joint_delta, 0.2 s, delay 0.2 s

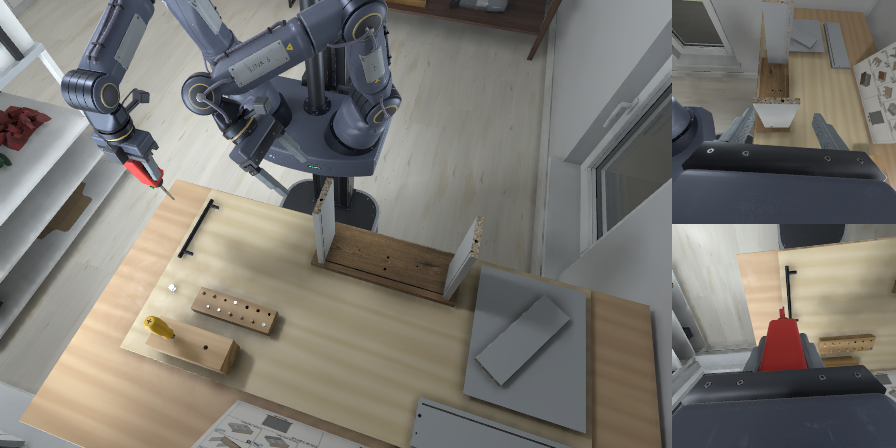R joints -33 21 -33 86 -9 76 4, 470 -227 292, 0 0 -100, 0 100 0, 42. L joints -43 33 -1 85 -47 107 132, 415 113 346, 5 70 -71, 100 -7 0, 84. Torso joints 559. Base. Camera 861 362 988, -48 -17 -86, -31 95 -2

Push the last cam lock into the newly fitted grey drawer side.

R467333483653408498524490 L496615520460449392463446 B500500500
